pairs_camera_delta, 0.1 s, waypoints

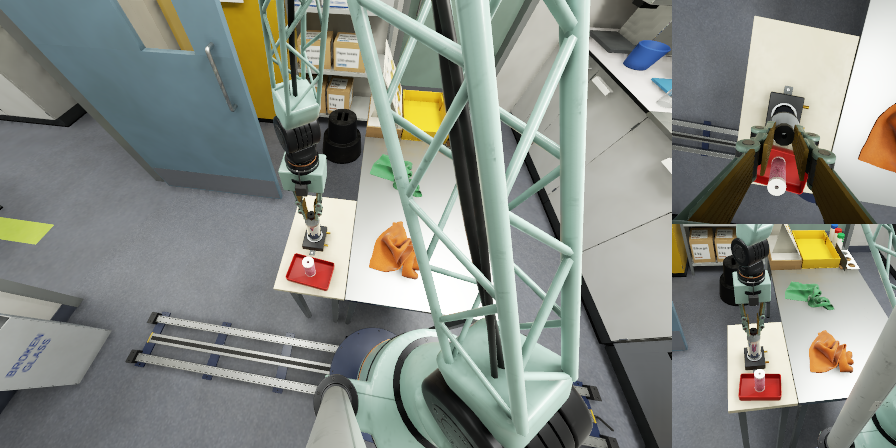R -90 -40 805, 0 52 85, 99 9 -5, 29. Camera 870, 0 -52 -85

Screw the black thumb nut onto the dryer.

position x=+0 y=+6 z=+9 rotation rx=-0.1 ry=+0.0 rz=-0.1 grip=-28
